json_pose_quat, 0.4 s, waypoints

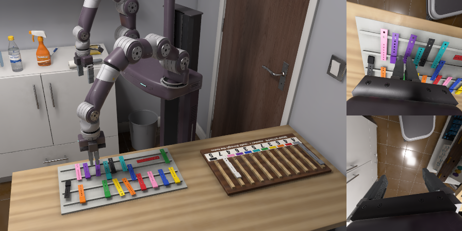R 309 -202 178, 1 0 -100, 0 100 0, 94. L 548 280 69, 0 1 -100, -93 38 1, 11. Base. Camera 1026 1266 950, -57 -63 -53, -76 65 3
{"right": {"position": [0.309, -0.202, 0.178], "rotation": [0.003, 0.000, 1.000, -0.002], "gripper": 0.094}, "left": {"position": [0.548, 0.280, 0.069], "rotation": [0.001, -0.559, 0.829, 0.004], "gripper": 0.011}, "base": [0.000, 0.000, 0.000]}

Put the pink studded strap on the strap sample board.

{"right": {"position": [0.309, -0.203, 0.178]}, "left": {"position": [0.600, 0.240, 0.059], "rotation": [0.005, -0.559, 0.829, -0.001]}}
